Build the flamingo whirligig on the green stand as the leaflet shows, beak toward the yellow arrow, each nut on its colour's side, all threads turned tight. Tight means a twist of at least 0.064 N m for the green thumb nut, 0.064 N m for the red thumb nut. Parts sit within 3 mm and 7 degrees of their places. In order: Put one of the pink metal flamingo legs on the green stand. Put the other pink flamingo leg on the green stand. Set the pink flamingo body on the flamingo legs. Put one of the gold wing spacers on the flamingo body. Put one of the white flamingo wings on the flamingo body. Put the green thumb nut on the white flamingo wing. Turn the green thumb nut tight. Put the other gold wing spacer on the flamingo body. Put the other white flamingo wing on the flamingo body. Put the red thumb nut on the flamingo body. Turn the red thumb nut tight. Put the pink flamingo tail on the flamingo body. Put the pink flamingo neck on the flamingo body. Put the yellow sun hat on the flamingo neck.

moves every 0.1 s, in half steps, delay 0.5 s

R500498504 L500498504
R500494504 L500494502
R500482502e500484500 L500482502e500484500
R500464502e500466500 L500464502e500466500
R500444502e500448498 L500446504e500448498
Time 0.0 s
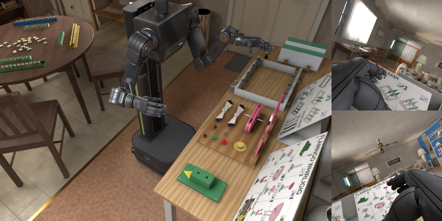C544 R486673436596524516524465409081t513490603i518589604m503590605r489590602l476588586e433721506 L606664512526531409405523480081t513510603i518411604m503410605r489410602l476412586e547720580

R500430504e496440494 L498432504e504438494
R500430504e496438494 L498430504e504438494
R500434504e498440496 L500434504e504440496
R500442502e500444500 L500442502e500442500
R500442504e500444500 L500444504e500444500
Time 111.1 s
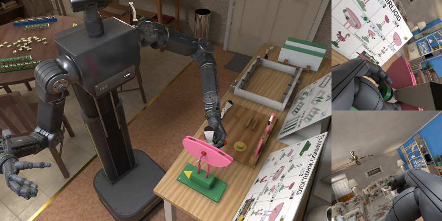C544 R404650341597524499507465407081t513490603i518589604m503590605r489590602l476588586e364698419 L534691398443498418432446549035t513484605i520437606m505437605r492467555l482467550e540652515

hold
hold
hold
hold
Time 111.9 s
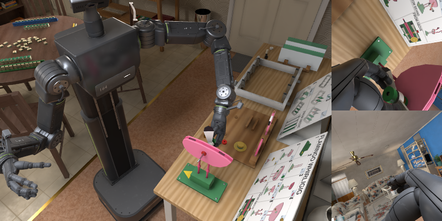C544 R404650341597524499508465407081t513490603i518589604m503590605r489590602l476588586e364698419 L536691400444500417480403513035t513484605i520437606m505437605r492467555l482467550e546634506

L498498502t500495500i500506500m500505500
L498498502496500494500t500495500i500506500m500505500
L498498500476500466500t500501500i500502500m500505500
L498498500454500433500t500494498i500504498m500502498
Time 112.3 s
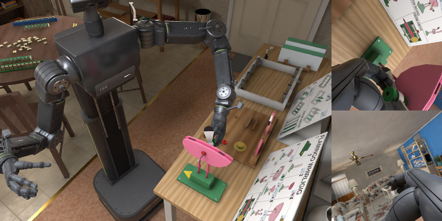C544 R404650341597524499508465407081t513490603i518589604m503590605r489590602l476588586e364698419 L536692400444500417480403513025t513480605i520442606m505441605r492467555l482467550e546634506

L498496502442500414500t501487496i499506497m500504497r500500498l500500498
L496496502438500412500t501481494i499508497m500505497l501500498
L496494502441500418500t501483495r500500497
L498496502449500426500t501485496l501500498
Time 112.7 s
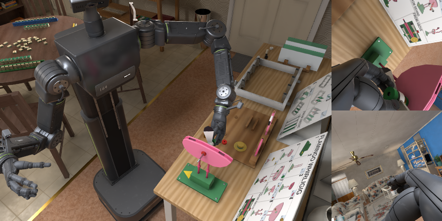C544 R404650341597524499508465407081t513490603i518589604m503590605r489590602l476588586e364698419 L536691400444500417476404516020t513478605i520446606m505446606r492467555l482467550e546635507

L498496502454498435500r500500498
L500498502460498441500r500500498l500500498e385676534
L502498504458496441500e351692514
L506500506451496431500r500500498l500500498
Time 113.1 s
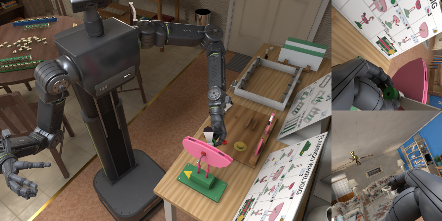C544 R404650341597524499508465407081t513490603i518589604m503590605r489590602l476588586e363698419 L535691400443499418438434543018t513476604i520447605m505446605r492467553l482467548e542647514

L507502511441494418500
L507506513432494405500r500500498l500499498
L503506512425494397500
L499506510421496390500e403548355
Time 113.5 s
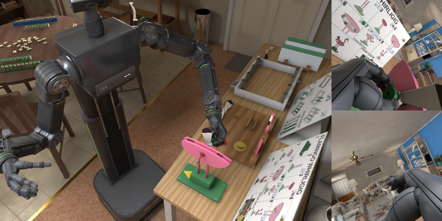C544 R404650341597524499508465407081t513490603i518589604m503590605r489590602l476588586e364698419 L535690399442500419422471556017t513477604i520447605m505446604r492467551l482467546e528672519

L496502506419498390500t502485495r500499499l500499499e474510376
L496500504436498415500
L498498504459498449500e521490455
hold
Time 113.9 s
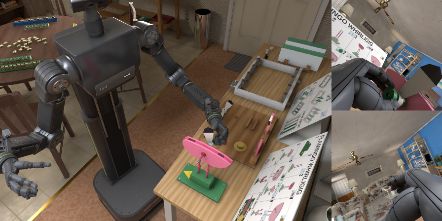C544 R403650341597524499508465407081t513490603i518589604m503590605r489590602l476588586e364698419 L536690400443502418422528556017t512477604i520448605m505446605r492467549l482466544e497698506

Lt502487496i498506498r500499499
Lt502490498i499505499m500504499
hold
Lr499499499
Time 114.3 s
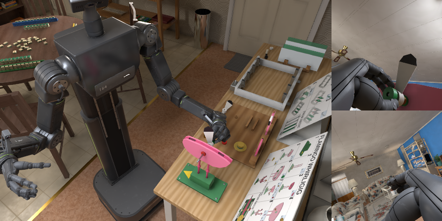C544 R404650340597524499508465407081t513490603i518589604m503590605r489590602l476588586e364698419 L536691400444500417449579535017t513476604i520448605m505446605r492466548l482465543e494700490

Lt501489497
L500498502t501493498i499503499m500503499r500499500
Lt500499500i500501500m500501500r501500500
Lt500501500i500499500m500499500
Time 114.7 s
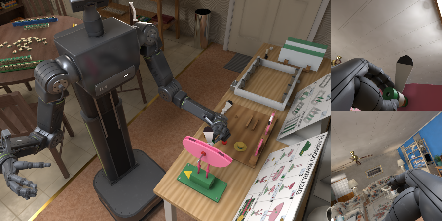C544 R404650341597524499508465407081t513490603i518589604m503590605r489590602l476588586e364698419 L535691400444500417451581533018t513477605i520447606m505446605r492465547l482465543e495699489

L500498502t500501500i500498500m500498500r500501500
Lt500502500i500498500m500497500
Lt500502500i500497500m500497500
Lt500506500i500491500m500493500r500500502l500501502
Lt500505500i500492500m500495500r500501505l501502503
Ll500502504
Ll500501503
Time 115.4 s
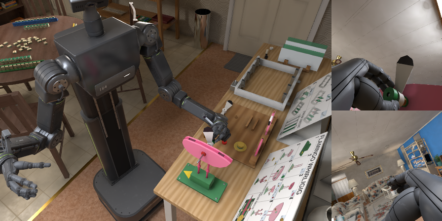C544 R404650341597524499508465407081t513490603i518589604m503590605r489590602l476588586e364698419 L536691400444500417451581533022t512479605i520445606m505443605r492465547l482465543e495699489

Lr500500502
Lr500500502l500500501
Ll501500501
Lr500500502l501500501
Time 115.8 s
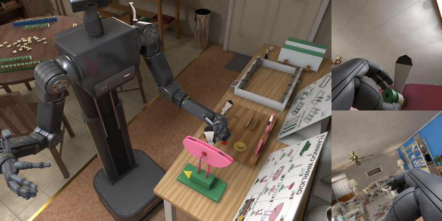C544 R404650341597524499508465407081t513490603i518589604m503590605r489590602l476588586e364698419 L536691400444500417451581533034t512484605i520437606m505438605r492466551l482467546e495699489

L500498502509500513500l500500501
L500498502531500544500l500500502
L500498502553502578500
L500498502568500599500e524488620
L500496502571498607500
L498496500571498607500e641406640
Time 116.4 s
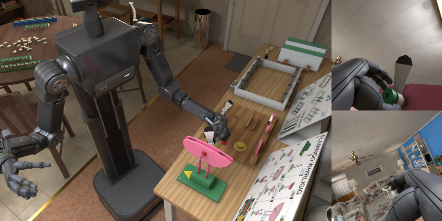C544 R404650341597524499508465407081t513490603i518589604m503590605r489590602l476588586e364698419 L536691400444500417451581533035t512485605i520437606m505437605r492466554l482467548e495699490

L496498500567498603500
L498502504562498590500
L501506510555498580500
L509508515551496572500
